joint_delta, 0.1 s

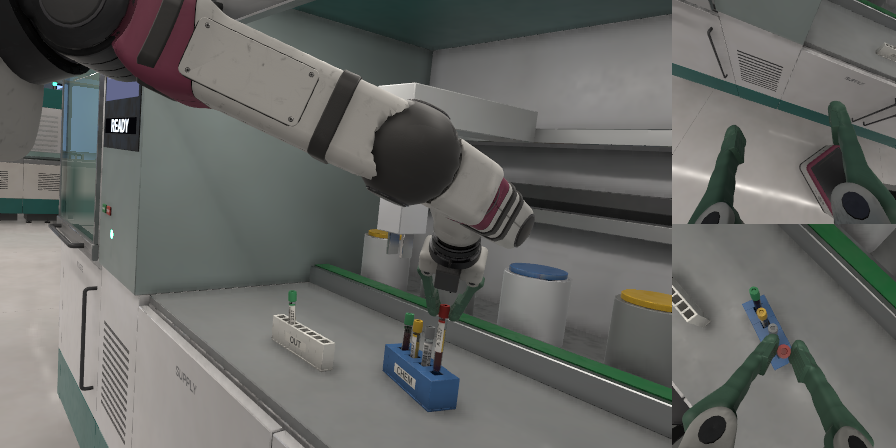R joints -7 71 67 -87 44 157, 416 -563 156, 58 -3 -81, -17 -98 -9, 15. L joints 4 62 59 -65 67 -52, 453 453 193, 58 -51 -63, -32 -86 41, 100. Torso joints 862. Camera -369 -489 360, 98 13 -12, 14 -99 9

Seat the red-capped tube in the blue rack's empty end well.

R508479484490497484495
